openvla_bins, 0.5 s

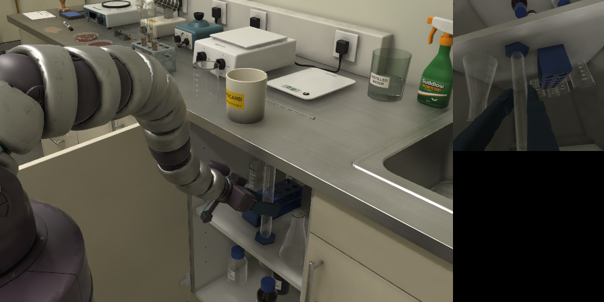R 114 148 1330, 66 28 70, -58 -40 71, 29. Camera 1402, 1 -88 -48

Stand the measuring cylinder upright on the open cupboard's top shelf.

128 128 128 128 128 128 114
